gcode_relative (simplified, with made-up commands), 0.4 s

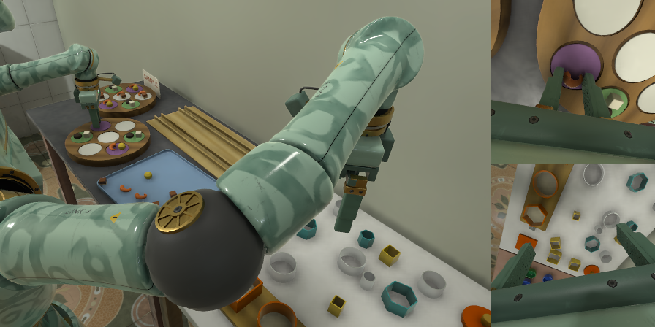R 497 -470 295, -1 0 -100, 77 64 0, 110. L 453 400 42, -1 -1 -100, -48 -88 1, 26. Base. Camera 117 -653 634, 56 57 -59, 74 -67 5

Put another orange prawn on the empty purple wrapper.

T2 G91 G1 X0.4 Y0.1 Z-2.9 A0.0 B0.0 C0.0 S37.4
